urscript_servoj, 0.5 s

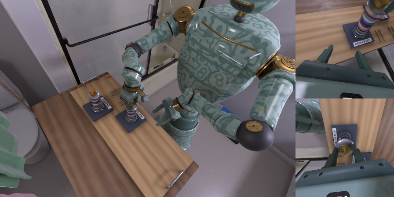R joints 61 22 -52 96 119 -148 -165, 482 -128 1012, 1 1 -100, 98 19 1, 44. L joints 89 15 -122 122 44 -82 -54, 401 -13 939, 60 -32 -74, -49 -87 -2, 71. Torso joints 390. Base. Camera 734 177 1597, -46 -38 -80, -74 67 11
servoj([1.0661, 0.3897, -0.9032, 1.6676, 2.0722, -2.5855, -2.8764]) # right
rq_move(152) # right
servoj([1.5582, 0.2592, -2.1312, 2.1206, 0.7611, -1.4272, -0.9462]) # left
rq_move(90) # left
set_torso([0.390])
set_base([0.000, 0.000, 0.0000])

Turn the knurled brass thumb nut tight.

servoj([1.0655, 0.3936, -0.9030, 1.6682, 2.0765, -2.5829, -2.8777]) # right
rq_move(201) # right
servoj([1.5579, 0.2582, -2.1310, 2.1215, 0.7621, -1.4297, -0.9449]) # left
set_base([0.000, 0.000, -0.0003])
